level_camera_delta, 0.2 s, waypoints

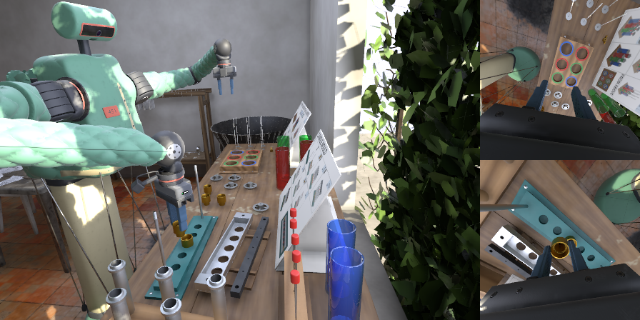R -194 394 666, 0 100 0, -69 0 72, 33. L -79 138 1473, 0 100 0, 99 0 -11, 46. Camera 510, -2 32 95, 100 7 0

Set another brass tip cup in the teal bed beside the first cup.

R496509491499501500489 L500500500
